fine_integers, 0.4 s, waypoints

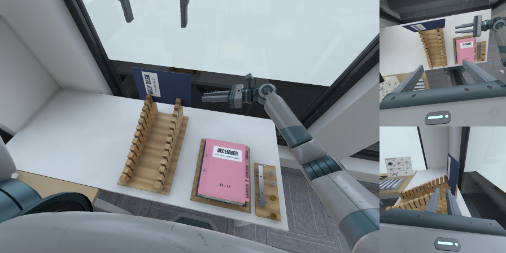R 677 51 286, 5 95 -30, 97 -12 -20, 23. L 539 182 656, 0 0 -100, 0 -100 0, 128. Base. Head 12 54. Camera 128 15 818, 57 12 -82, 20 -98 0
67655,5124,28572,-15855,-12111,-9461,2310,53873,18246,65632,-31406,-22,23,12800,0,0,0,2018,9506

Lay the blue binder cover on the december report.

74024,9948,30006,-15409,-14700,-9111,2310,53859,18334,65631,-31409,-20,8,12800,19,-6,-1,2018,9506
